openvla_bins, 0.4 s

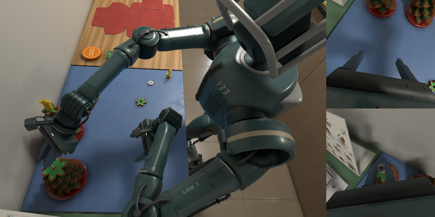R -348 152 618, -56 78 29, -69 -63 35, 22. L -103 146 788, -61 53 59, -23 -83 52, 92. Base. Camera 829, 6 -55 -84

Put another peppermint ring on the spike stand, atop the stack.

126 147 158 128 128 128 36 128 128 128 128 128 128 212 128 128 128
